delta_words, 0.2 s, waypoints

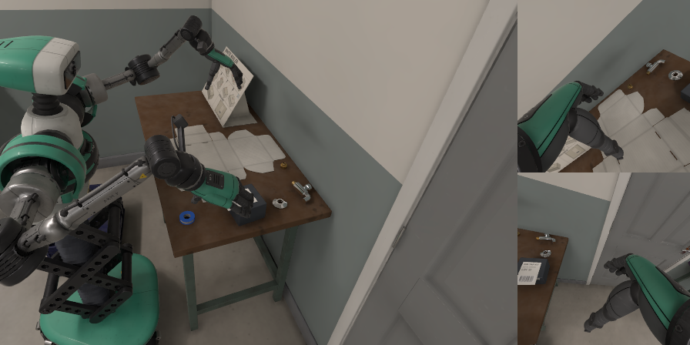R -43 527 545, -4 94 34, 100 2 7, 96, tips 15 -12 123, 21 106 124, 4 106 125, -13 107 122, -28 104 102. L -86 514 1126, 0 100 0, -96 0 -28, 96, tips 15 12 123, 21 -106 124, 4 -106 125, -13 -107 122, -28 -104 102. Base. Camera 1771, 5 63 78, 100 -8 0

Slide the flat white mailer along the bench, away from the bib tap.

R right 15 down 79 away 22 tipaway 7 cw 1 tipleft 3 L right 0 tipaway 0 B500500500
